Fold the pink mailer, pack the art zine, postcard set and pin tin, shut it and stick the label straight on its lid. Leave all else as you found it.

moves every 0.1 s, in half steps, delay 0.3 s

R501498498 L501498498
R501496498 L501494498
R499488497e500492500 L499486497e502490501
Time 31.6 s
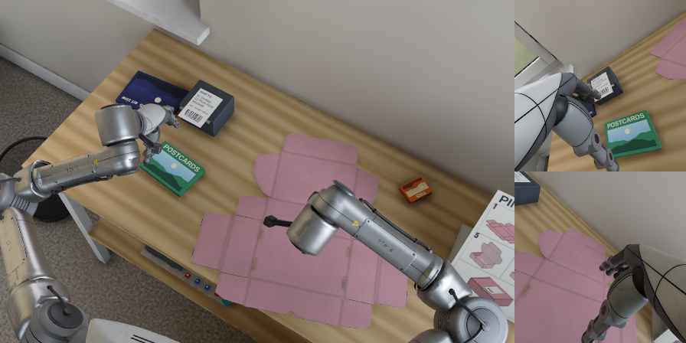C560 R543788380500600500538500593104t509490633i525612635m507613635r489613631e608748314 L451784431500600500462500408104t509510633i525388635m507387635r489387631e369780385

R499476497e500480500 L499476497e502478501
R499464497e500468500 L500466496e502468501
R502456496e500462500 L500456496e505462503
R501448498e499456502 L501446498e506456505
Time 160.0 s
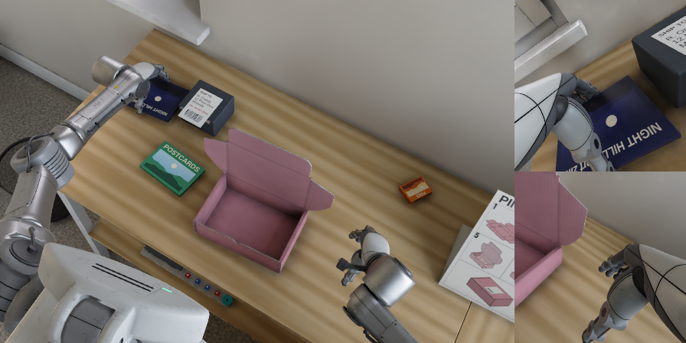C560 R566801366473596506533504594100t509493634i525609636m506610636r488610632e610749258 L433824499508600498459501409104t508519628i526381632m507381633r489380627e391757395

L502420483510502494500t499487503i498518505m500509501r500503501
L502452470509502496500t499489502i498517504m500508501r501502501
L503478450507500495500t499490503i498516505
L508492419506500496500t499489503r501503501
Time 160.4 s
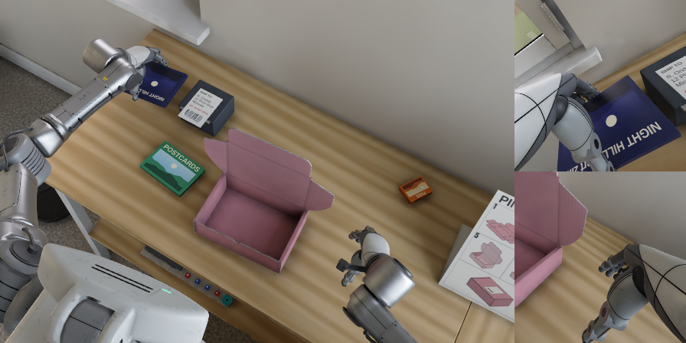C560 R566801366473596506533504594100t509493634i525609636m506610636r488610632e610749258 L433805497511599504459508409104t508520628i525381632m507381634r489381627e379753392

L511494391506502496500t499487503i498518505r500504501
L514496368505502496500t499487503i498517505
L518498352505502496500t499488503
L525498342505502496500t499488503i499516505
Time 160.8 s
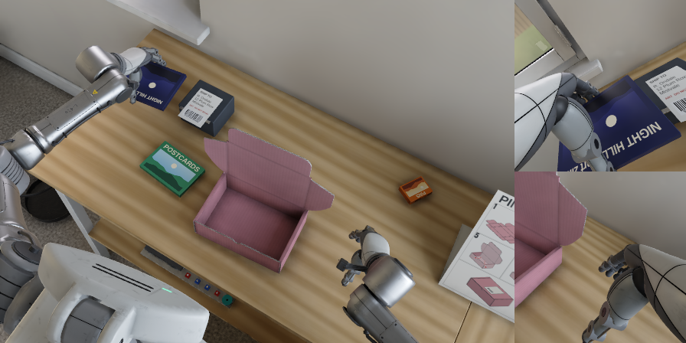C560 R566801366473596506533504594100t509493634i525609636m506610636r488610632e610749258 L435800482513599511459515410104t508520628i525381632m507381634r489381628e366759381

L530498340506502496500t499488503
L535498345506502496500t499488503
L538496351507502495500t499489503
L546494362515502492500t499489503
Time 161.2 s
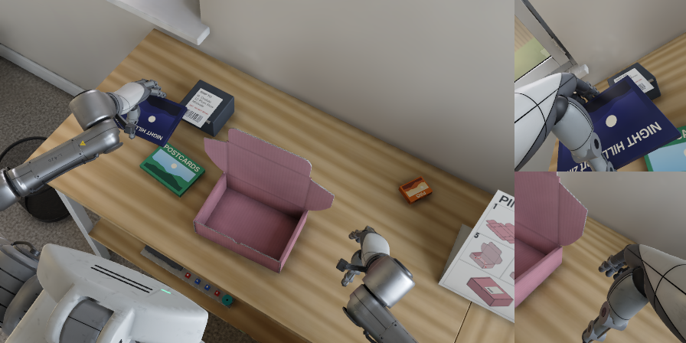C560 R566801366473596506533504594100t509493634i525609636m506610636r488610632e610749258 L439799453516597515459521411104t508520628i525381632m507381634r489381628e355769361

L557488376522502489500t499489502r500503501
L574488399521502490500t499489502
L592492421516502490500t499490502i498515504e576568449
L609498441510502494500t499488503i498516504e597562478
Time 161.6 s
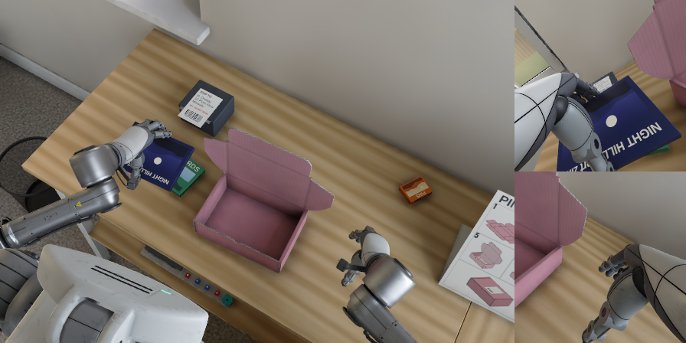C560 R566801366473596506533504594100t509493634i525609636m506610636r488610632e610749258 L447798423521594526460532414104t508521628i525381632m507381634r489381628e356783339

L622500450506502496500t498486504i498518505e615558496
L627504453t498484504i498520505r500504502e624550503
L627504455t499482504i498521505e624540503
L621502456t499482504i498519505e618530502
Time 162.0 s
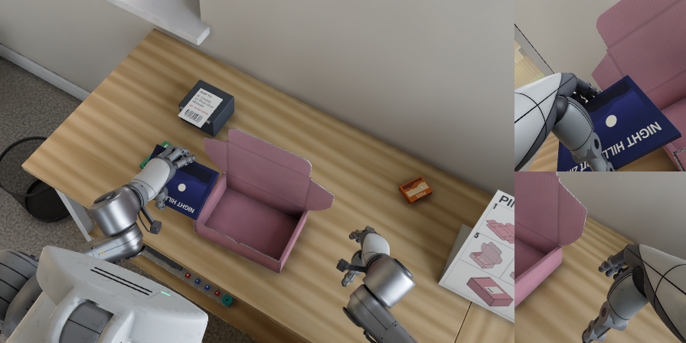C560 R566801366473596506533504594100t509493634i525609636m506610636r488610632e610749258 L472796407526589536462544419104t508521627i525381632m507381634r489381628e377797331

L612502461501502498500t498483504i499518505r501505502e606520498
L592502469t498484504e581510508
L571500476t498484504r501506502e552498531
L537498485t498484504i498518505m499508501r500506502e523494530
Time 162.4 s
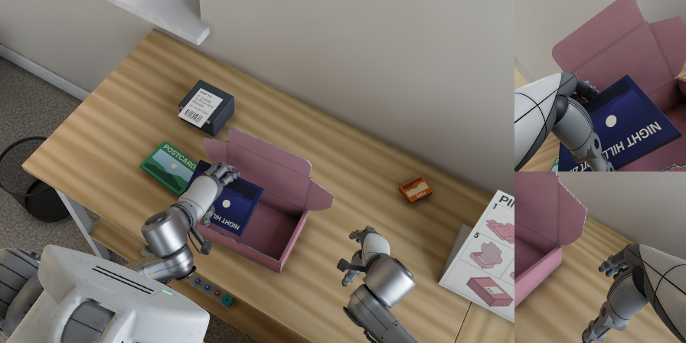C560 R566801366473596506533504594100t509493634i525609636m506610636r488610632e610749258 L496797399526589537462545419104t508520628i525382632m507381634r489381628e403804331

L510498494t498484504e506496514
Lt498485504e499500506
Lt499485504m500507501
L497502501t499485504i499517505
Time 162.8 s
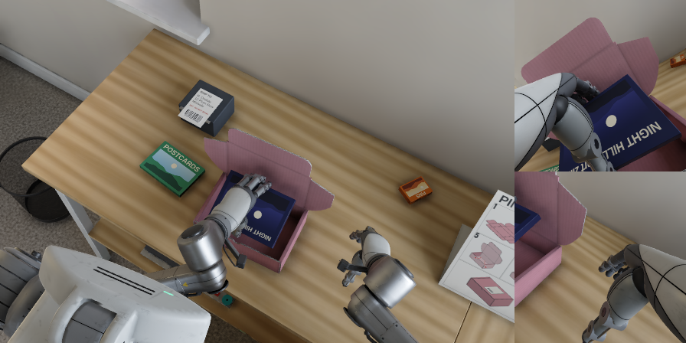C560 R566801366473596506533504594100t509493634i525609636m506610636r488610632e610749258 L509798394527589537462545419104t508521628i525382632m507381634r489382629e410804335

L501520507t499485504
L503542513500498500500t499485503
L500554509497498501500t499486503
L498558504495500502500t498487503i498516504e489500495
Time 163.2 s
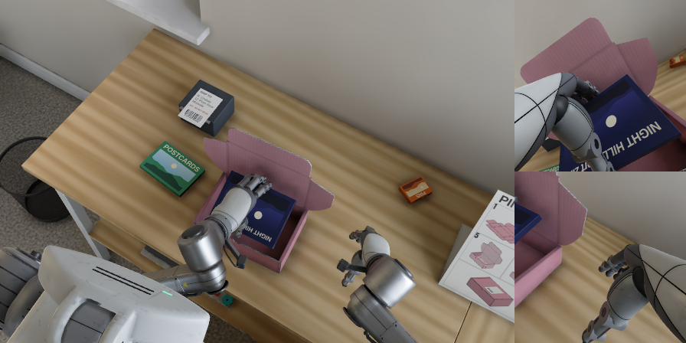C560 R566801366473596506533504594100t509493634i525609636m506610636r488610632e610749258 L509799395527589537462545419104t507521628i525382632m507382634r489382629e409804335

L497556501489500503500t498487503e493498501
L499554502487500504500t498487503e501498503
L499546502487500507500t498486503i499517505e504500505
L497536501488500505500t498485503i499518505
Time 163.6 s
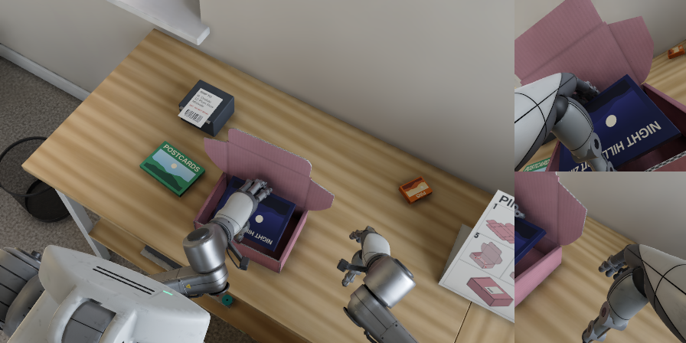C560 R566801366473596506533504594100t509493634i525609636m506610636r488610632e610749258 L510813396525591533462540417104t508520628i525381632m507381634r489382629e407804334

L498524499489500503500t498484504
L498518499491500504500t498484503i498519505
L498510499t498484503
Lt498485503
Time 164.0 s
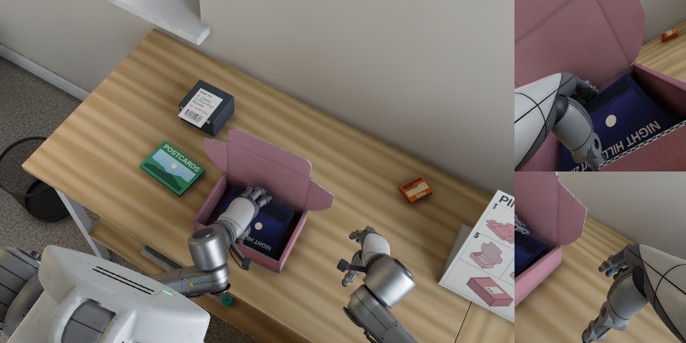C560 R566801366473596506533504594100t509493634i525609636m506610636r488610632e610749258 L510821397522594525460532414104t508520628i525381632m507381634r489382629e408804334

Lt498485503
Lt498484503
Lt498488503i499514504m500506501r500505501
Lt499496501i500505502m500502500r500502501
Lt500501500i500500499m500499500r500499500
Lt500501499i500500499m500499499
Lt500501499i500500499m500499499r500500499
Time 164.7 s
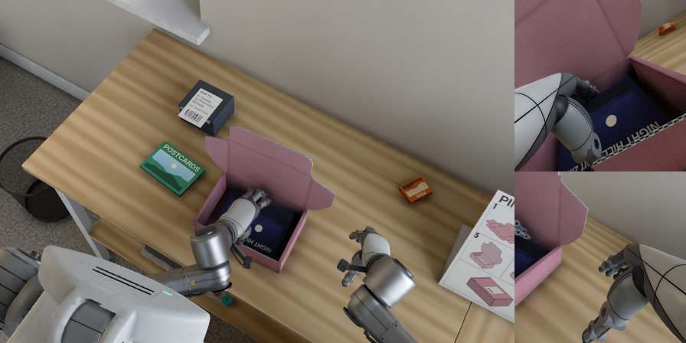C560 R566801366473596506533504594100t509493634i525609636m506610636r488610632e610749258 L510823396520595523460529413104t508520628i525381632m507381634r489381629e409804334

Lt500501499i500499500m500498499r500499499
Lt500503498i500497498m500496497r500497498
Lt499506498i500494496m500492494r500494495
Lt499507497i499494495m499492493r500495496
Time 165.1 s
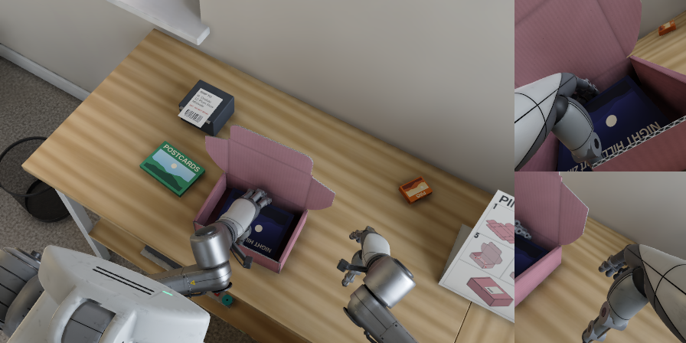C560 R566801366473596506533504594100t509493634i525609636m506610636r488610632e610749258 L510823396520595523460529413104t507521627i525380630m507380633r489380628e409804334

Lt499507497m499492493r500498498
Lm499494496
Lt500501499i500500501m500497500
L498496499t499497501i500502501m500498500
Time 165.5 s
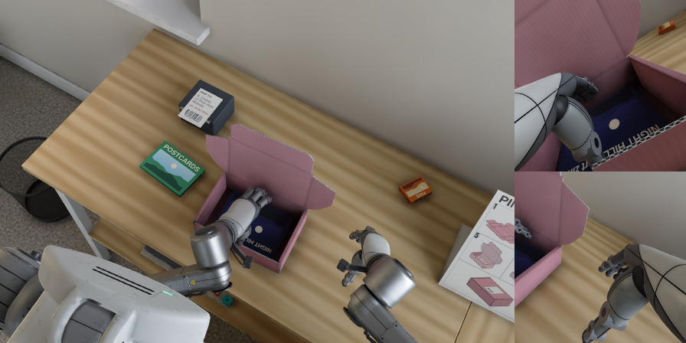C560 R566801366473596506533504594100t509493634i525609636m506610636r488610632e610749258 L510823396520595522460529413104t507523627i525375627m507377628r489374624e409804334

L498494499t499486505i500508503m500502501
L498492499504500497500t499475506i500514505m500506502
L497484501509502496500t499481505i500510504r500503502
L496474498514502494500t499486501i500508503m500507503r500506504
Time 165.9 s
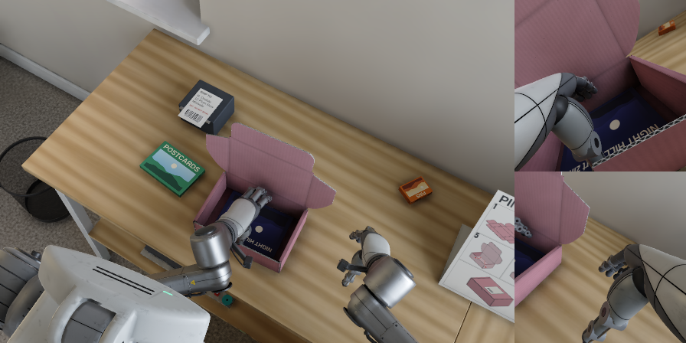C560 R566801366473596506533504594100t509493634i525609636m506610636r488610632e610749258 L510823396520595523460529413104t508520628i524376627m506377628r489375624e409804334

L496462498515500492500t497522492i500488496m500494499r500499500
L497450496516500490500t497526491m500492498
L498428495515500492500t497521493e500498509
L492412494t499509496e508496520
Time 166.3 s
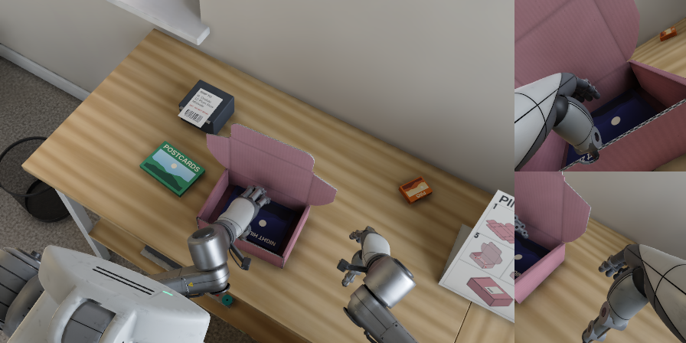C560 R566801366473596506533504594100t509493634i525609636m506610636r488610632e610749258 L510817397524592531461538416103t510504633i524386632m506383631r489378626e407804333

L472426497495500502500t500502499e506494523
L446452504478500507500t500499500e493494528
L400476516463502510500e458488534
L361490530455504513500t500499500e421478540
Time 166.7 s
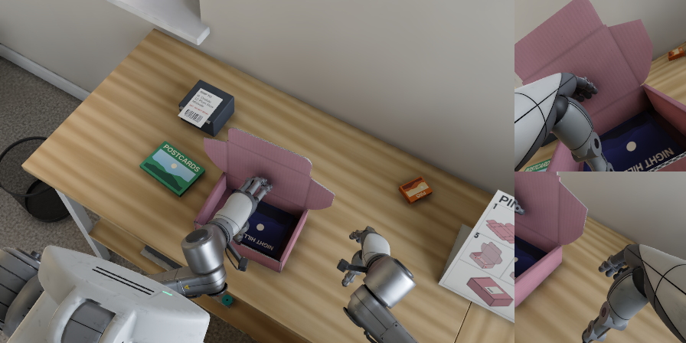C560 R566801366473596506533504594100t509493634i525609636m506610636r488610632e610749258 L509803396527589536462545419104t507524626i524375628m507375628r489374624e407804335

L351500545462504508500e398470533
L358506558472502502500e390464522
L369510568480500499500e393458515
L380510576487500500500e402452520
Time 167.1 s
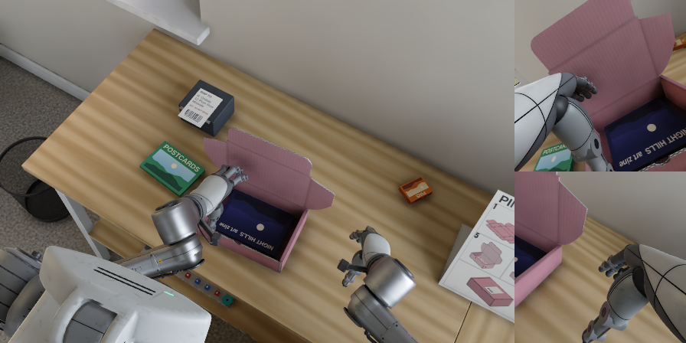C560 R566801366473596506533504594100t509493634i525609636m506610636r488610632e610749258 L486799400521597511458519411104t507522627i524375628m506375628r489374624e392799342

L403502597493508505500e425442549
L432496611498514513500
L466512593503516513500
L491536561503514511500
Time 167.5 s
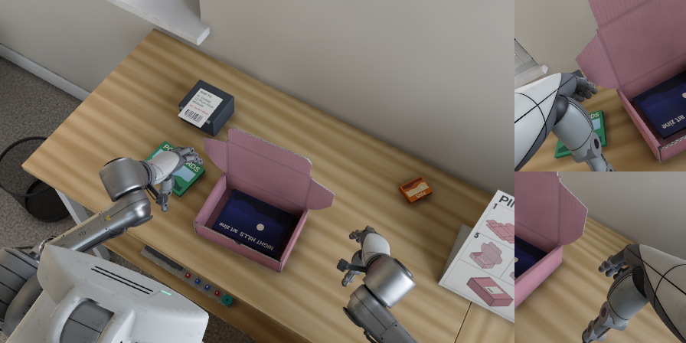C560 R566801366473596506533504594100t509493634i525609636m506610636r488610632e610749258 L459802415521598497456507410104t507522627i524375628m506375628r489374624e371789348

L502564539503512508500
L506584528503510508500
L505586521504508506500
L506576514504508505500
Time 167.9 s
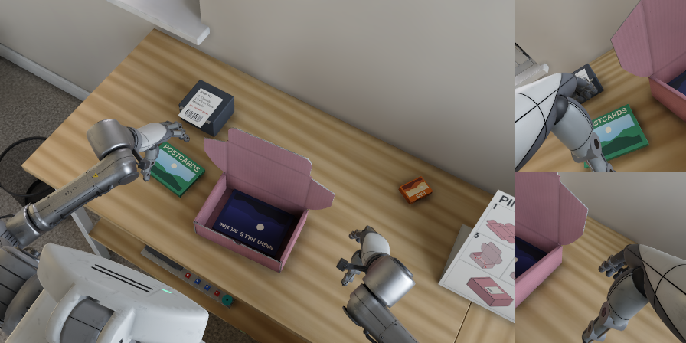C560 R566801366473596506533504594100t509493634i525609636m506610636r488610632e610749258 L452809434512599495444502417104t507522627i524375628m506375628r489374624e369783358

L504544506
L503516499
L502502496
hold
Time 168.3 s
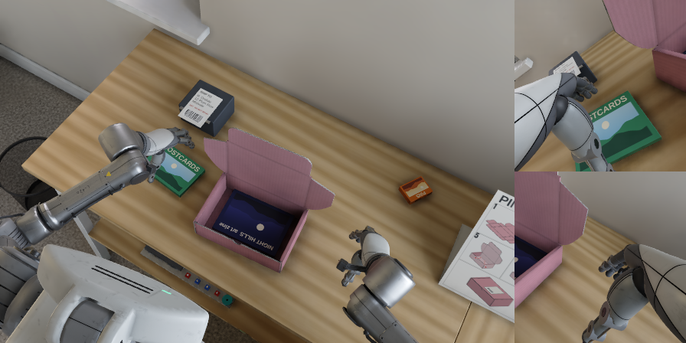C560 R566801366473596506533504594100t509493634i525609636m506610636r488610632e610749258 L453823438508600496440501420104t507522627i524375628m506375628r489374624e372785358

L499502497t500498501i500503502m500502501r500503502
L499512497t501495503i500506504m500506504r500507504
L501522498t501491505i501509505m500509505r499510505
L501518498t501490506i501510506m500510506r499511505
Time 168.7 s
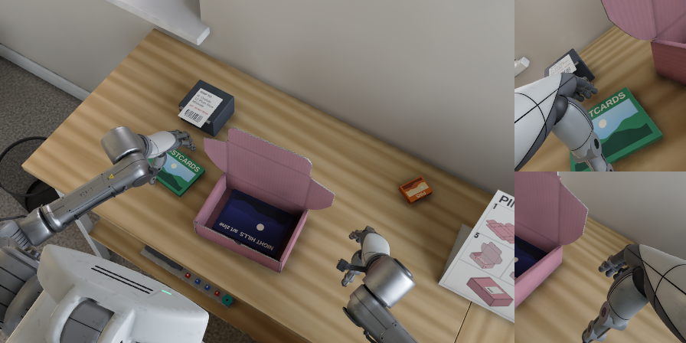C560 R566801366473596506533504594100t509493634i525609636m506610636r488610632e610749258 L453824438508600496440502420104t507521627i524375628m506375628r489374624e373785357

L499510497t501495503i500511504m500510504r500510503
Lt500501499i500511503m500511502r500509502
Lt500503498i500502501m500506501
Li500501500r500503500
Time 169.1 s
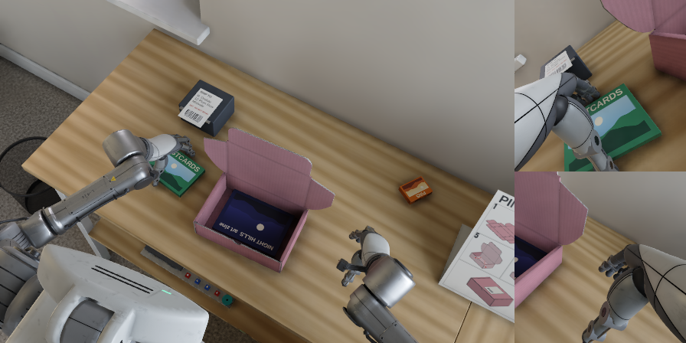C560 R566801366473596506533504594100t509493634i525609636m506610636r488610632e610749258 L453828438508600496440502420104t508513632i525386634m506385634r488386630e373786356

Lm500506501
Lt500491502i500505501m500504501r500501500
Lt500473505i499514503m500509501r500504501
Lt501456503i499524503m500515501r500507501
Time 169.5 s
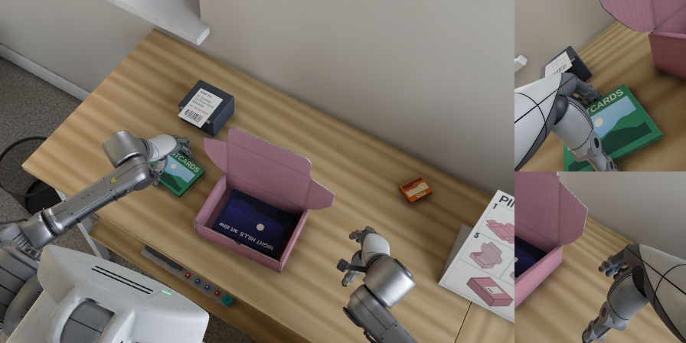C560 R566801366473596506533504594100t509493634i525609636m506610636r488610632e610749258 L453828438508600497440503420104t508515630i525392636m507389635r489393631e373786356

Lt501454501i498527502m500516501r500508501
Lt501454500i498529501
Lt501458501i498527501
L498498499t500463502i499522502m499510501r500507501
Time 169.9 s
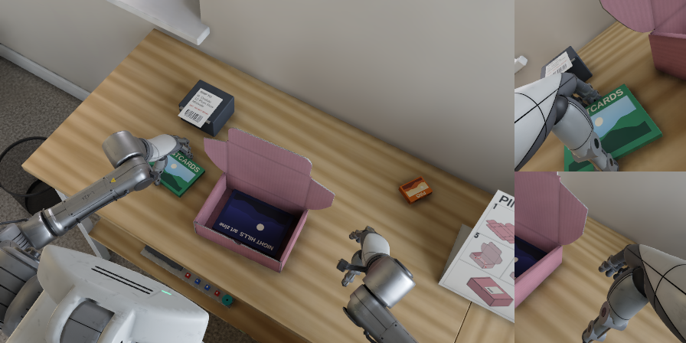C560 R566801366473596506533504594100t509493634i525609636m506610636r488610632e610749258 L453827438508600497440503420100t509509632i525393636m507393635r489393631e373786356

L499490497t500467502i499520502m499509500
L497478496t499469502r500506501
L495462493t499469502m500508500
L485444472500496500500t499470502i499519502
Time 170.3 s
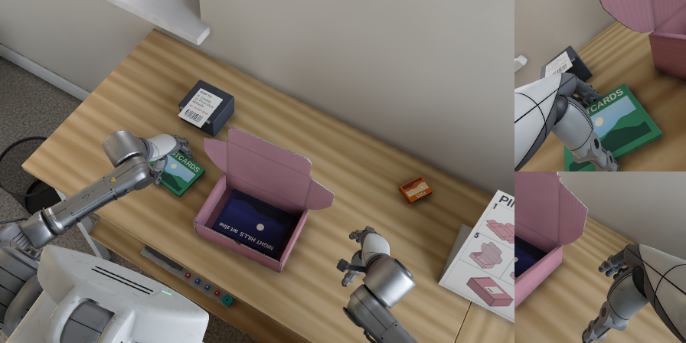C560 R566801366473596506533504594100t509493634i525609636m506610636r488610632e610749258 L453827438508600496440502420100t509509633i525394636m506393636r489393631e373786356

L476426454501492498500t499471503
L481402463503486499500t499472502
L494392477504482497500t499472503m500507501
L506414454504480497500t499473503i499518502
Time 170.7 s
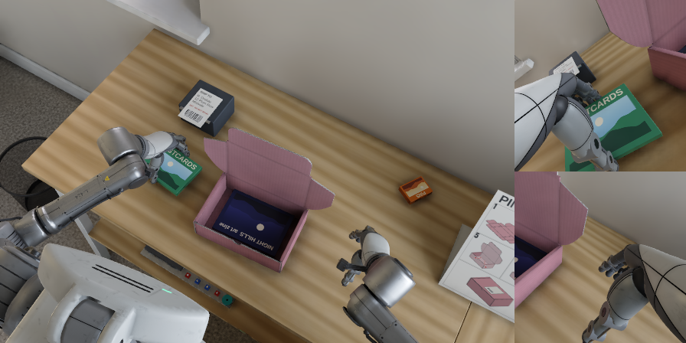C560 R566801366473596506533504594100t509493634i525609636m506610636r488610632e610749258 L450816433508600497442503418100t509509633i525394636m507393635r489393632e368784354

L515450418503482499500t499473503r500505501
L538478405501488498500t499472503
L565492412500494500500t499472503
L594502431500496500500t499472503
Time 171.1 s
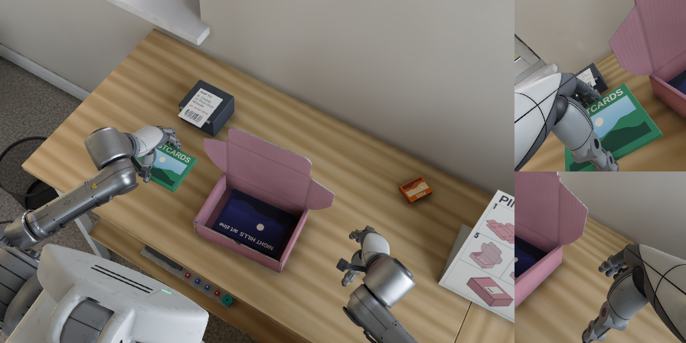C560 R566801366473596506533504594100t509493634i525609636m506610636r488610632e610749258 L452798419510599502456507411100t509510632i525394636m507394636r489394632e368786351

L615506447t498472503
L627512453t498473503i499517502
L632514453t498473503
L627512453t498473503
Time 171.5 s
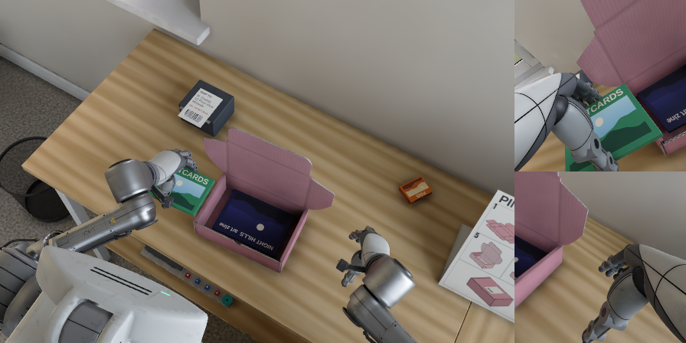C560 R566801366473596506533504594100t509493634i525609636m506610636r488610632e610749258 L473799406511599503458507409100t509510632i525394636m507394636r489394632e384794349

L617512456500500500500t498473503e603510505
L598510462t498473503m499506500e584504503
L575508471t498474503e566502498
L541504485t498474503e537502499
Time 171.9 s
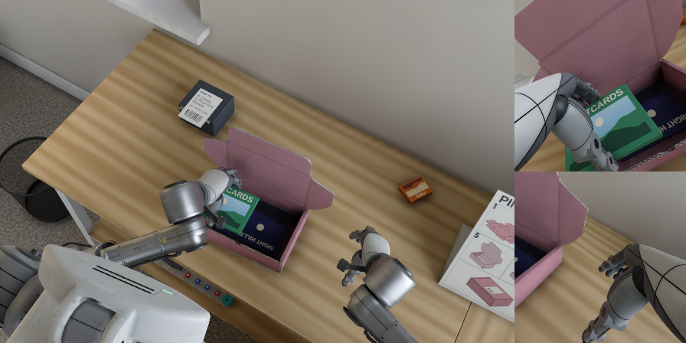C560 R566801366473596506533504594100t509493634i525609636m506610636r488610632e610749258 L497802397510599503458507409100t509510632i525394636m507394636r489394632e409799351

L512500495t498474503e511500501
Lt498474503
Lt498475503i499516502r501504500
Lt498475503m500505500
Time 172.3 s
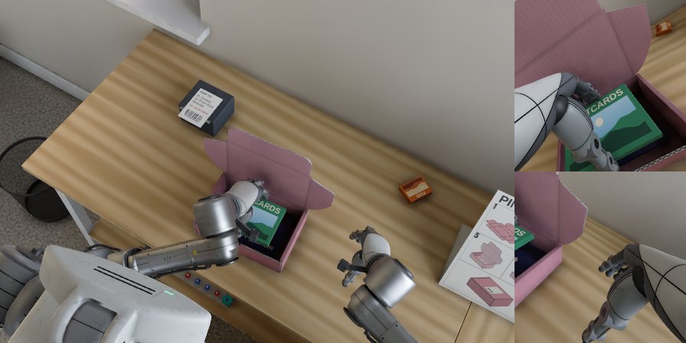C560 R567801366473596506533504594100t509493634i525609636m506610636r488610632e610749258 L508804393510599503458507409100t509510632i525394636m507394636r489394632e418799350

Lt498475503
L496498500t498475503r500505501
L495498502t498476503
Lt498476503
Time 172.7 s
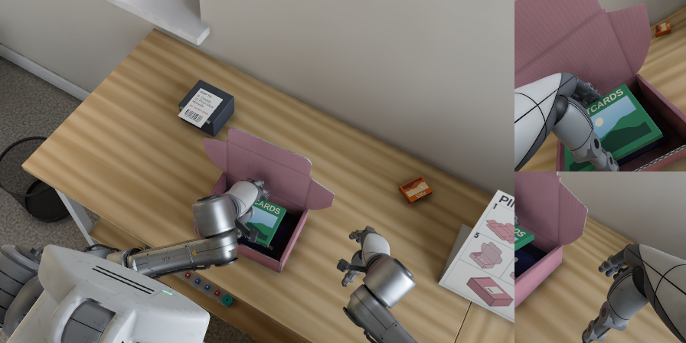C560 R566801366473596506533504594100t509493634i525609636m506610636r488610632e610749258 L508804393510599503458507409100t509510632i525394636m507393635r489394632e418799350

Lt498476503r500504500
Lt498476503
Lt498476503
R525496513499506497500 L501510503498498499500t498477503r500505501
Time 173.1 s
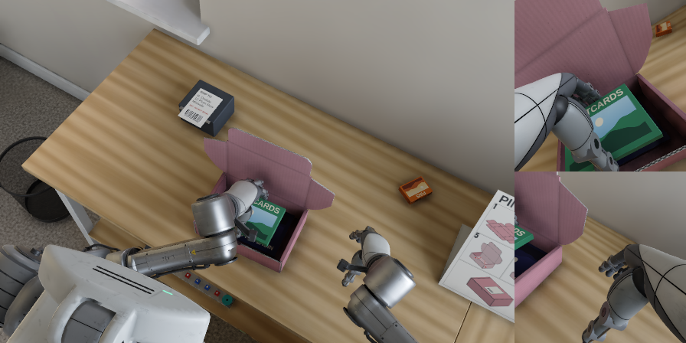C560 R566801366473596506533504594100t509493634i525609636m506610636r488610632e610749258 L508804394510599502458507409100t509510632i525394636m507394635r489394632e418799350

R572496539498520495500 L505532512495500502500t498477503
R601496565495530493500 L506552514494500504500t498477503i499515502
R601500588494534490500 L503560513494500504500t498477503
R595502605495538488500e487516599 L497558505495500502500t498477503r500504500
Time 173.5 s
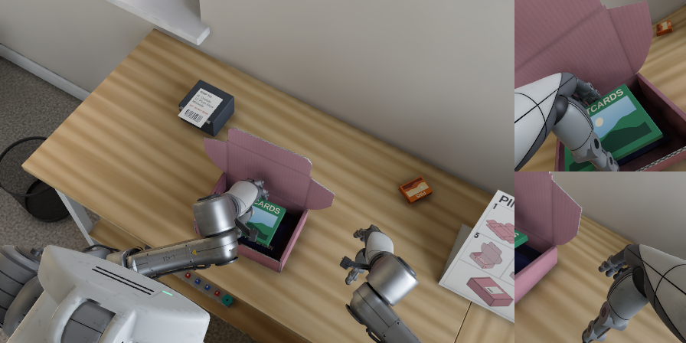C560 R574801370475597507539504592100t509493634i525609636m506610636r488610632e611748260 L509807395510600501458505409101t509511632i525394636m507394635r489394632e418799350

R588506617495540488500e477518619 L496548500t498477503
R584510622495540488500e465518630 L496536498498500499500t497477503
R580516624496540487500e452514637 L498526499t497477503r500505501
R570518614496536487500 L498514499t497477503
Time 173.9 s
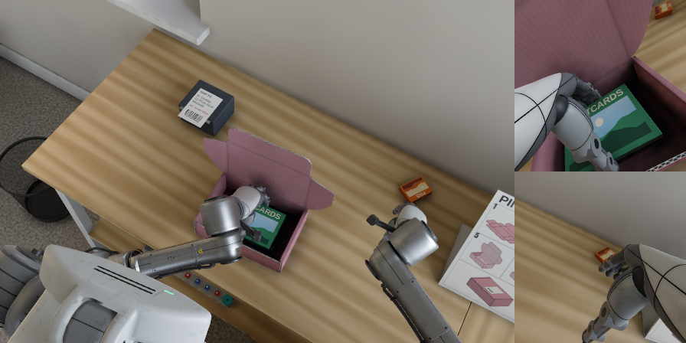C560 R596802392483598507562505578100t509493634i525609636m506610636r488610632e608750280 L509820396508600497458500409101t509511632i525394636m507394635r489394631e416800348

R558522597497530487500 Lt497477503
R546532577499524488500 Lt497478503m500504501
R534548560501518489500 Lt497478503i499514502
R524558546503514490500 Lt497479503r500504500
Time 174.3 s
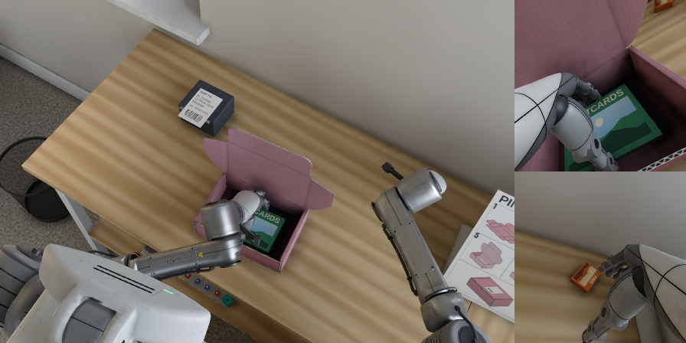C560 R612807416491599506581504559100t509493634i525609636m506610636r488610632e598752308 L509823396508600497458500409101t509511632i525395636m507394635r489394632e415800347

R518560534503510490500 Lt497479503
R510548521502506492500 Lt497478503i499515502
R503522508 Lt497477503r500505501
Lt497477503
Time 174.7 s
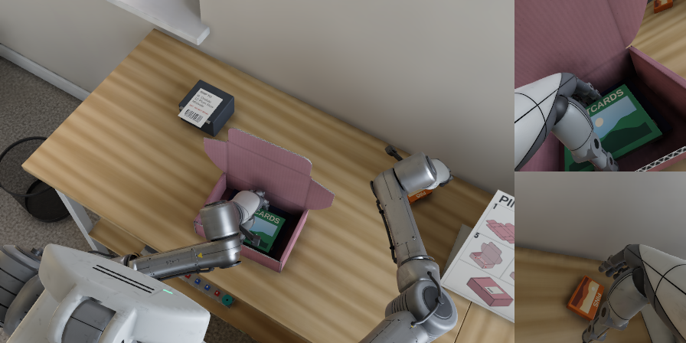C560 R619821427497600506587500550100t509493634i525609636m506610636r488610632e585754323 L509823396508600497458501409101t509511632i525395636m507394635r489394631e415801347

Lt497477503
L498502499t497477503
L498502499t497477503
Lt497477503
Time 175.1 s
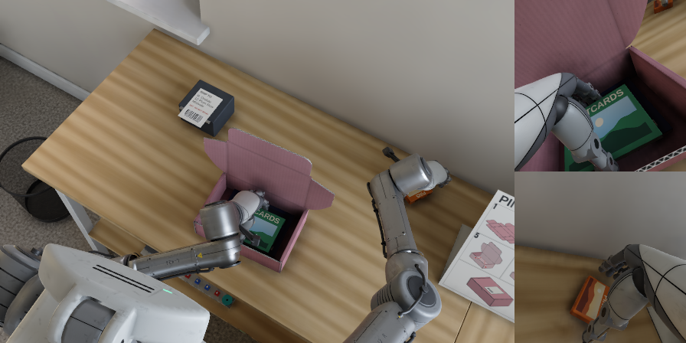C560 R620822428498600507587498549100t509493634i525609636m506610636r488610632e582755325 L509823396508600497458501409101t509511632i525395636m507394635r489394632e415801347

R496496500 Lt497477503
Lt497477503
Lt497477503
Lt497478503
Lt497478503
R498500499t500502500i500499500m500499500r500499500 Lt498483502i499511501m500503500r500503500
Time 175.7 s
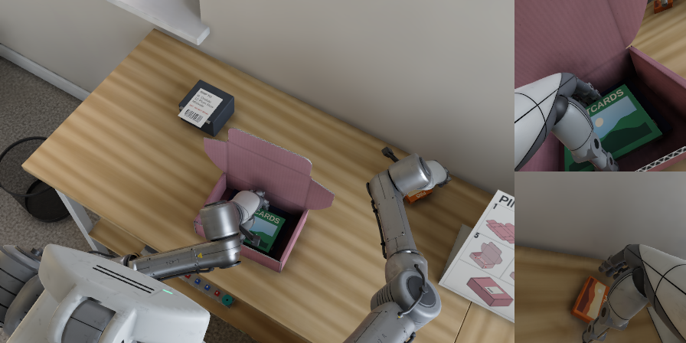C560 R620822428499600507587498549100t509493634i525609636m506610636r488610632e582755325 L509823396508600497458501409101t509511632i525395636m507394635r489394632e415801347

R498512499t501506500i500496499m500496499r500496500 L497502496t499494501i500504501m500501500r500501500
R498524499t501508500i500493499m500492499r500492500 Lt500501500i500499500m500499500r500499500
R499522497500502500500t502510500i500491500m500490500r500490500 L497500496
R499512497t502510500i500491500m500490500r500490500 L497498496t500501500
R497504496t501505500i500490500m500490500r500490500 L496494494i500499500m500499500r500499500
Rt501505500i500495500m500495500r500496500 L496486494500500500500t500502500i500498500m500497501r500497500
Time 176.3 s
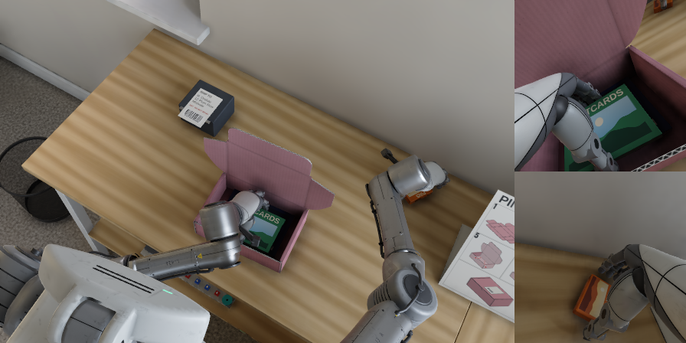C560 R620826428498600507587498549087t510500634i525603635m506603635r488604632e579757327 L509823396508600497458501409104t508513632i525393636m507393635r489393631e415801346

Rt500501500i500501500m500495500r500500499 L497454496504500500500t500504498i500493498m500492499r500492499e507494517
Rt500509500i499495500m500498500r500499500 L495422497509500500500t500501499e512490524
Rt502527498i499484500m500493500r500496500 L485414499511500497500t500499500e505492521
Rt503543492i498475498m500488499r500494500 L467422499511500492500t500498501e485494512
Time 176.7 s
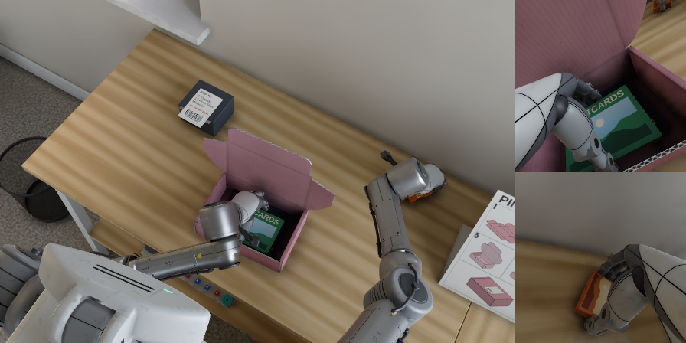C560 R620827428498600507587498549073t511506634i525594635m506595635r489595632e579757327 L509821395508600497458501409104t508514631i525391636m507390636r489390632e415800347

R499498497t504548489i498474496m500486498r500493500 L420436506511500488500e431498498
R498494499t504547489i498473496m500485498 L376452518510502485500t500499501e379494483
R496486498t503544491i499474497 L358472535506502488500t500499500e359484482
R495472497t503538493i499478498m500488499r500494500 L359492551499500493500t500499500e361470490
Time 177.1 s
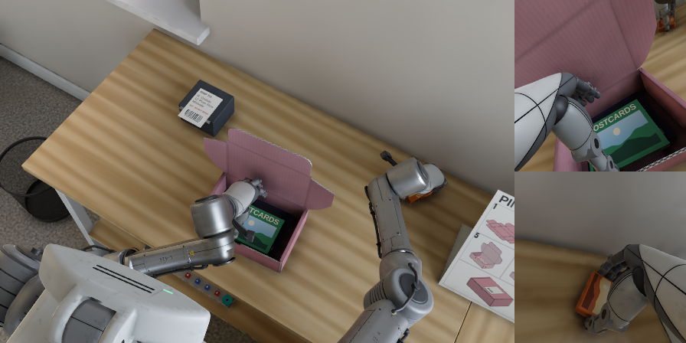C560 R620827428498600507587498549069t512508634i525593636m507594635r489594631e579757327 L504804396513599505459510410104t508514631i525385634m507384634r489385631e409799349

R492456489502492501500t502531495i499482498m499491499r500496500e535488475 L363508565490500497500e369456501
R483440480503482499500t501523497i499487499m499493499r500497500e555484454 L371512569483500498500
R472432463501474498500t501518499i499490500m500495500r500498500e564486432 L395506556478500495500
R458434445501468498500t500515500i499492500m500496500e568488420 L423496541471496490500
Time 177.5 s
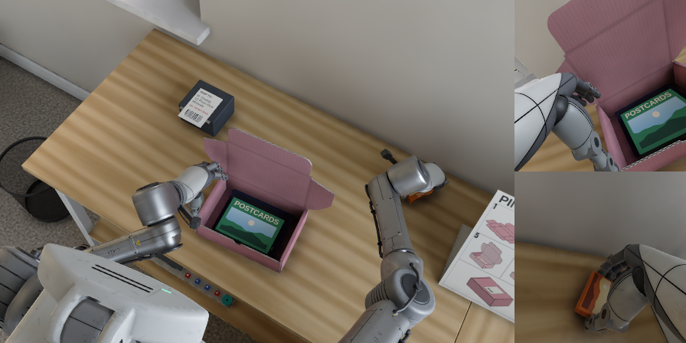C560 R619823428498600507587498549069t512508634i525593635m507594635r489594631e583756324 L474800405520598507459515410104t508513632i525385634m507384634r489385631e379793346

R446446430502468501500t500515500e563492411 L442482529455488479500
R438462419501472503500t501521499i500489500m500494500e552494412 L452472523440482472500
R428472404499476502500t502532496i499483499m500491499r500496500e542498409 L459464519431478464500
R420476394500478500500t504545490i499475497m500486498r500494500e536498408 L463462515429476464500
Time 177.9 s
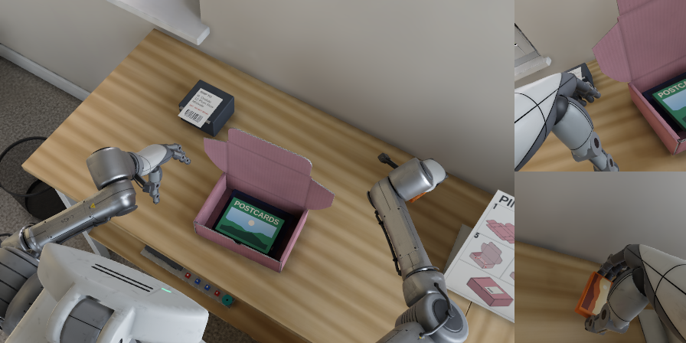C560 R612810420499600509576495565070t511507634i525593635m507594635r489594631e598753306 L454801416527596488460499408104t508513632i525385634m507384634r489385631e363783349

R412480387500478500500t504546490e529500409 L472466510439480469500
R407484387499480502500t503544491e522498417 L479476505454486476500
R404486393499480502500t503541492i498476497m499487498e514498429 L490486502472492488500
R401488400497480501500t502536494i498479498m499489498r500495500e508502441 L497494501
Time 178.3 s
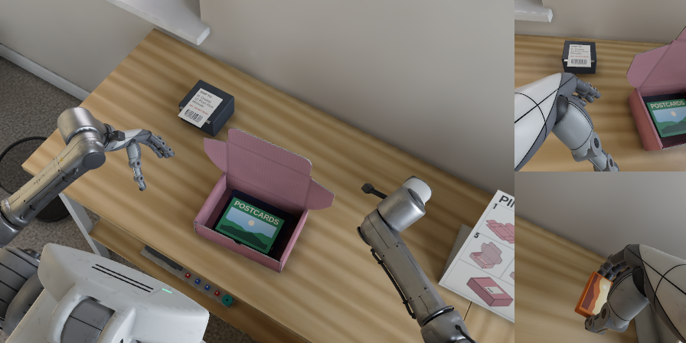C560 R596804399499600510563493577069t512508634i525593636m507594635r489594631e606754285 L446792418554569451470462413104t508513632i525385634m507384634r489384630e360778354

R394492405497480501500t502530496i498483499m499490499r500496500e499512454
R388494416497482501500t501526497i499485499m500492499e492522471
R387496449499486502500t501524497i499487499m500493499r500497500e480534508
R390498486499490502500t501522498
